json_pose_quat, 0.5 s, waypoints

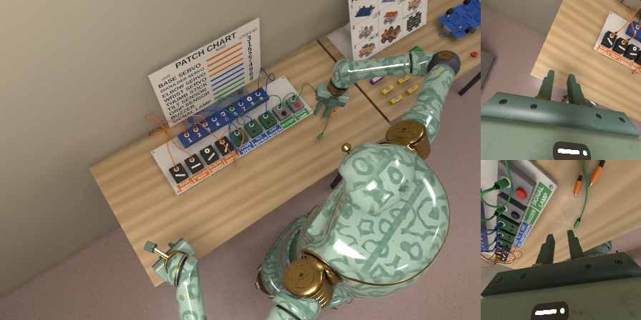R 341 -342 110, 4 36 -93, -84 -49 -22, 26. L 415 397 250, 50 -5 -87, -10 -100 0, 26. Base. Camera 161 393 1412, 21 -28 -93, -78 -62 1
{"right": {"position": [0.341, -0.342, 0.110], "rotation": [0.171, -0.860, 0.476, 0.073], "gripper": 0.026}, "left": {"position": [0.415, 0.397, 0.250], "rotation": [0.012, 0.965, -0.047, 0.258], "gripper": 0.026}, "base": [0.000, 0.000, 0.000]}

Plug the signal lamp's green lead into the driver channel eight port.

{"right": {"position": [0.305, -0.336, 0.066], "rotation": [0.264, -0.676, 0.630, 0.276]}, "left": {"position": [0.415, 0.397, 0.249], "rotation": [0.010, 0.964, -0.042, 0.262]}, "base": [0.000, 0.000, 0.001]}
